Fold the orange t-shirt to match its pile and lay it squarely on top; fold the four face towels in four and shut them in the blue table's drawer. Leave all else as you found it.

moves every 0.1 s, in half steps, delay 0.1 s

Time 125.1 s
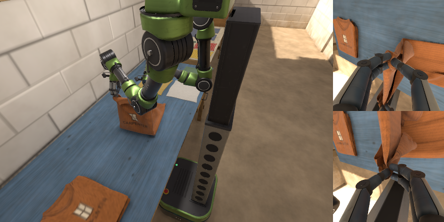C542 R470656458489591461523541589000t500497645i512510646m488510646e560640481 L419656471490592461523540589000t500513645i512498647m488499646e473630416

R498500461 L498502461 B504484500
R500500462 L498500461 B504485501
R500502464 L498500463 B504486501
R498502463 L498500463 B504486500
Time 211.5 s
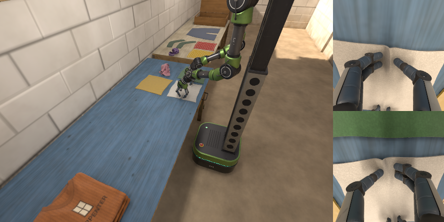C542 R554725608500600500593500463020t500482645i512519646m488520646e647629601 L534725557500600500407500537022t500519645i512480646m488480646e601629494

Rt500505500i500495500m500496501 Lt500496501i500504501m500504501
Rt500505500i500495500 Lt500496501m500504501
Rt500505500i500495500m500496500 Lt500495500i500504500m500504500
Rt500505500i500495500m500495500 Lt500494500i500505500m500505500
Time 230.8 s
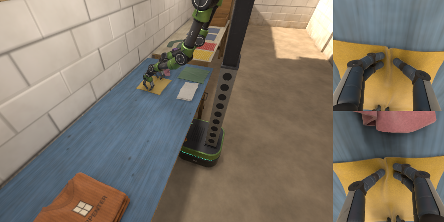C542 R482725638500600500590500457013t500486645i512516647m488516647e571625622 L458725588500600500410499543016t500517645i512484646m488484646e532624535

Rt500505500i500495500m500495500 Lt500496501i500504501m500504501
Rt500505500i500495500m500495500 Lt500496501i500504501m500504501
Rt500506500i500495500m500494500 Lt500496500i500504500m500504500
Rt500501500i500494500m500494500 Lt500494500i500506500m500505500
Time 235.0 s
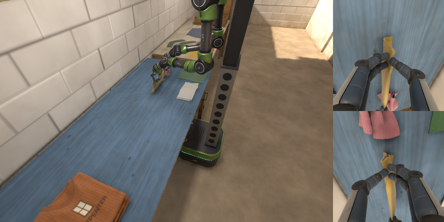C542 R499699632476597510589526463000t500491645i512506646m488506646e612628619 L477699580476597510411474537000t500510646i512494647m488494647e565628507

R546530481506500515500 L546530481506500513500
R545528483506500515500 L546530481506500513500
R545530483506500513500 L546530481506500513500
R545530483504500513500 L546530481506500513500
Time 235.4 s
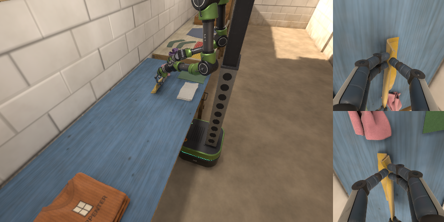C542 R507704629468594513587534464000t500491645i512506646m488506646e621626621 L485704576469594513413466536000t500510646i512494646m488494647e569626500

R543530482504500513500 L544530481506500513500
R543530482504500513500 L541530482506500513500
R541532482504500513500 L539532482504500511500
R539532484504500511500 L539532484504500511500
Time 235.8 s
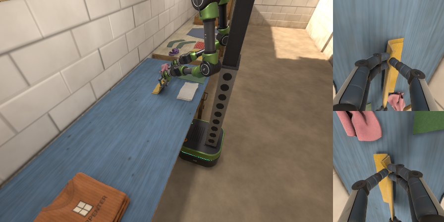C542 R514709625461591516584542465000t500491645i512506646m488506646e625625625 L492709573461591516416458535000t500510646i512495646m488494647e570625494

R537532484504500511500 L537532484504500511500
R537532486504500511500 L537532484504500511500
R537530486504500511500 L537530486504500511500
R537530486504500511500 L537530486504500511500
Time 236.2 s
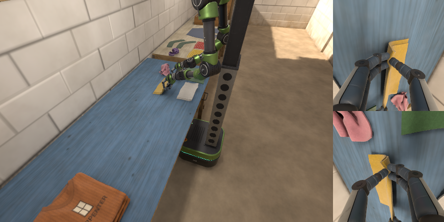C542 R520714623455588518581548467000t500491645i512506646m488506646e626624629 L499714571456588518419452534000t500510646i512495646m488494647e567624490

R537530484504500511500 L537530484504500511500
R537530486503500509500 L535530483505500509500
R535530485503500507500 L535528485503500507500
R534528487503500507500 L535528485503500505500
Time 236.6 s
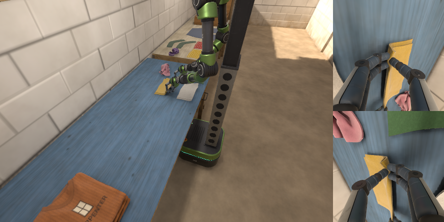C542 R527719620450584520578554468000t500491645i512506646m488506646e624624635 L505719568450584521422446533000t500510646i512495646m488495647e562624488

R532526487 L532526487501500504500
R524518492 L522518491
L511510496
R504504501500500500500 L502506498500500500500
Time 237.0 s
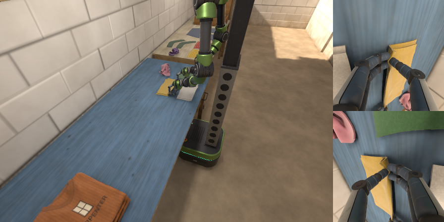C542 R532722618448583521576556468000t500491645i512506646m488506646e621624638 L510722566448583522424444532000t500510646i512495646m488495647e558625488

R500502500
L500502500
Rt500510496i500493497 Lm500508497
Rt500503498i500499499m500500499 L502500498t500495497i500501498m500501498
R502500498t500491500i500511501m500512501 Lt500507499i500489500m500489500
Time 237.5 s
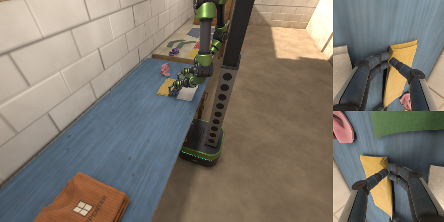C542 R532722618448583521576556469000t500491645i512506646m488506646e621624638 L510722566448583522424444532000t500510646i512495646m488495647e558625488

Rt500483501i500519501m500519501 L504500499t500516500i500481501m500481500
R504500499t500482501i500519501m500519501 L504500499t500517501i500480501m500480501
R502500498i500512500m500511500 L504498501i500487500m500487500
R504498499t500496500m500505500 L502498498t500504500i500495500m500495500
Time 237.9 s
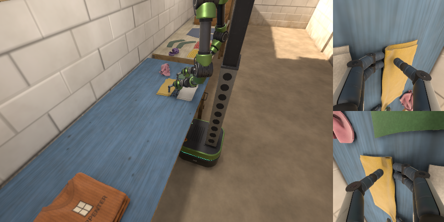C542 R532722618448583521576556469031t500475646i512523647m488523647e621624638 L510722566448583522424444532031t500525646i512477647m488477647e557624488

Rt500499500
R504498499 L502498498
R507488497498500498500 L506488499500500498500
R509476495499500496500 L511476496499500496500
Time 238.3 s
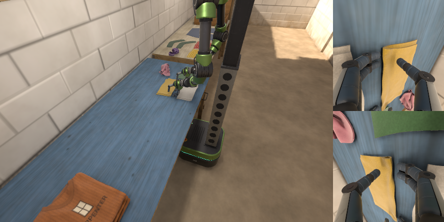C542 R533721618448583521576556469036t500473645i512526647m488526646e622624639 L511721566448583522424444532036t500527646i512474647m488474647e557624487

R511468496497500493500 L513468496497500493500
R513466496497500493500 L513466494497500493500
R513466496497500493500 L511466496497500493500
R509464497497500491500 L507464495497500491500
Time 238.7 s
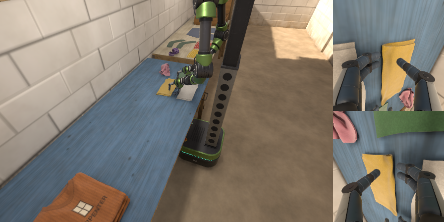C542 R535716617451585520578553468036t500473645i512526647m488526646e626622644 L513716565451585521422447533036t500527646i512474647m488474647e557622481

R485452506496500489500 L485452508496500489500
R457440518494500487500 L459440518494500487500
R435430526494500485500 L437430527494500485500
R429426529494500485500 L429426527494500485500
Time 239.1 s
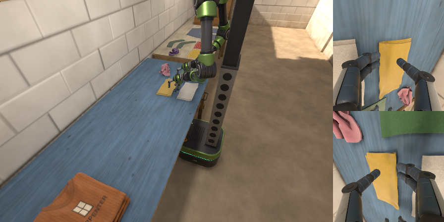C542 R531707618457589517582546466036t500473645i512526647m488526646e633620638 L510707566457589518418454534036t500527646i512474647m488474647e566621479

R426424531494500485500 L427424529494500485500
R426424531494500485500 L424424531494500485500
R426424531494500485500 L424424533494500487500
R426424531494498485500 L426424531494500487500
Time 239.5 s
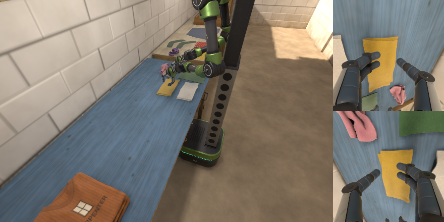C542 R519694623466593514586537464036t500473645i512526647m488526646e632622626 L497694571466593515414463535036t500527646i512474647m488474647e574623488

R429424529494498485500 L428424531492502485500
R433430528494498485500 L433430528492502485500
R454452519 L452452521
R476476510 L476476510
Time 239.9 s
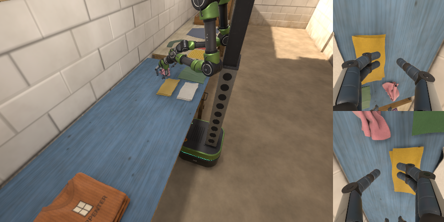C542 R507681628474596510589528463036t500473645i512526647m488526646e622626620 L485681576475596511411472537036t500527646i512474647m488474647e571626500

hold
L502500498500500500500
hold
hold
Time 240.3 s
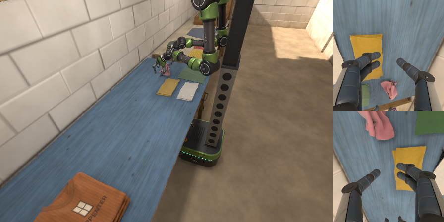C542 R505679629475596510589526464036t500473645i512526647m488526646e621626620 L483679577476596510411474538036t500527646i512474647m488474647e570626501

hold
hold
R500504500
L500504498
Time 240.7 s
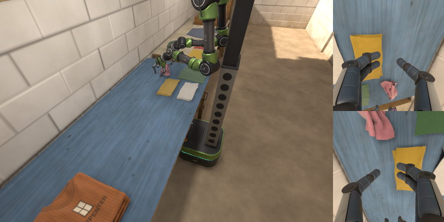C542 R505679629475596510589526464036t500473645i512526647m488526646e621626620 L483679577476596510411474538036t500527646i512474647m488474647e570626501

hold
hold
hold
R499510534496510497500
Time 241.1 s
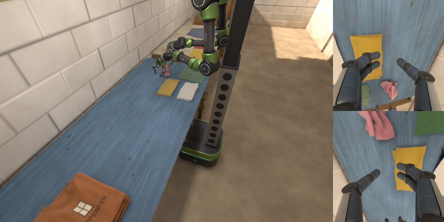C542 R505680629475596510589527464036t500473645i512526647m488526646e620626620 L483679577476596510411474538036t500527646i512474647m488474647e570626501

R497518568494520497500
R497524597492528497500
R496526603492528497500
R496526605492528497500
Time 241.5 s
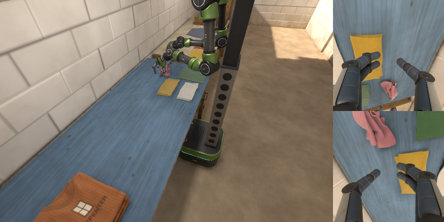C542 R505683643478597509584523451036t500473645i512526647m488526646e616627616 L483679577476596510411474538036t500527646i512474647m488474647e570626501

R496526605495528495500
R496524605495528495500
R496524605495528495500
R496524605492528497500
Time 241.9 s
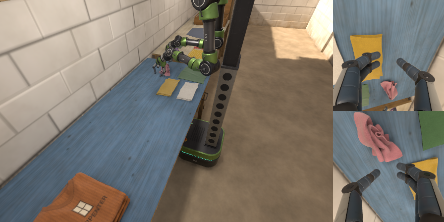C542 R504687661482598507575518437036t500473645i512526647m488526646e607629616 L483679577476596510411474538036t500527646i512474647m488474647e570626501

R496526605492530497500
R496524603492530497500
R497524597495528495500
R499516569
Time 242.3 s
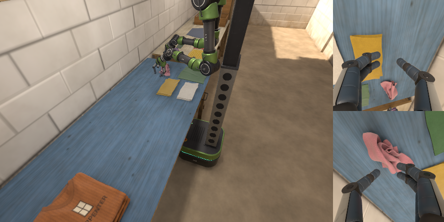C542 R503691679485599505563513424036t500473645i512526647m488526646e596629620 L483679577476596510411474538036t500527646i512474647m488474647e570626501

hold
R503502509500502500500
hold
hold
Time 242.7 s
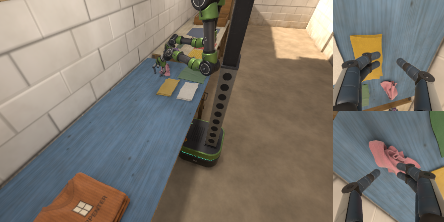C542 R503692683486599505561512421036t500473645i512526647m488526646e594629622 L483679577476596510411474538036t500527646i512474647m488474647e570626501

B500499500
R500502500 B500492500
B500478500
B500463501
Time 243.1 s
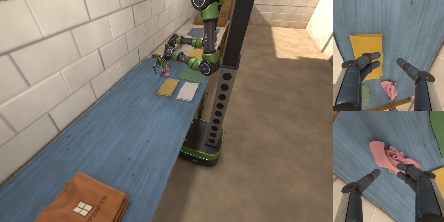C542 R504692686487599505561512421036t500473645i512526647m488526646e595629625 L484680579476596511411474537036t500527646i512474647m488474647e572626504

B501452501
L506500511 B501447501
B501448501
B500456501
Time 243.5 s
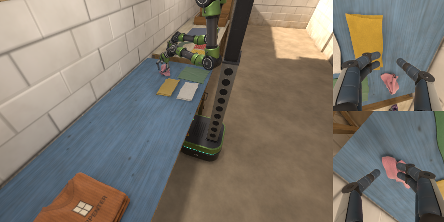C542 R512692707486599504561512421036t500473645i512526647m488526646e603629645 L493679600476596510411474537036t500527646i512474647m488474647e580626524

B501468501
B500484500
hold
hold
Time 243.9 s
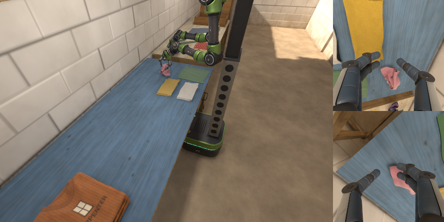C542 R515692714486599504561512422036t500473645i512526647m488526646e606629653 L496679608476596510411474537036t500527646i512474647m488474647e583626532

hold
hold
hold
hold
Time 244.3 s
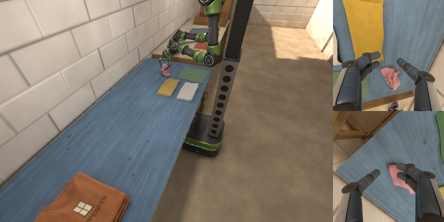C542 R515692714486599505561512422036t500473645i512526647m488526646e606629652 L496679607476596510411474537036t500527646i512474647m488474647e583626531

hold
hold
R511500492 L504522529499500496500
R522500487 L508542564495500491500
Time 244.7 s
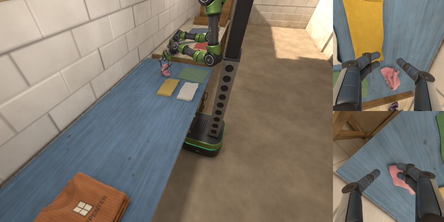C542 R515692713486599505561512422036t500473645i512526647m488526646e606629652 L496680608476597510411474537036t500527646i512474647m488474647e582627532

R531502485 L512556591494500487500
R531502483 L513558595494500487500
R531500483 L513558595496500485500
R533500481500502498500 L514558593496500485500
